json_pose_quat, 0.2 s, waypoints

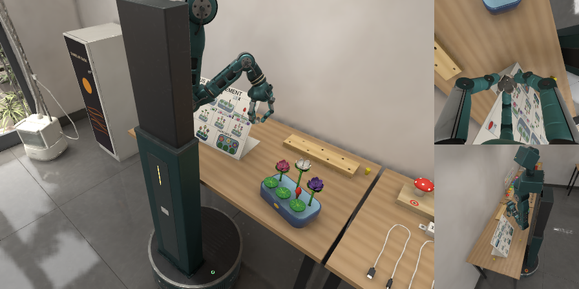R 225 -176 223, -9 -3 -100, -48 88 2, 32, tips 0 -23 152, 21 12 152, -21 12 152. Base. Camera -657 -674 845, 62 50 -61, 63 -77 1
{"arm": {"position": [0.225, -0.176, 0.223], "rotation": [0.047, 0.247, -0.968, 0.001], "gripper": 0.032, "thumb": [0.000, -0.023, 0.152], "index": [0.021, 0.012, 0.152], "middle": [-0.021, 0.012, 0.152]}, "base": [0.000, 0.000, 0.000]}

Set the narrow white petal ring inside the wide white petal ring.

{"arm": {"position": [0.193, -0.265, 0.229], "rotation": [-0.006, 0.111, -0.994, 0.013], "gripper": 0.017, "thumb": [0.000, -0.015, 0.148], "index": [0.010, 0.007, 0.147], "middle": [-0.013, 0.007, 0.148]}}
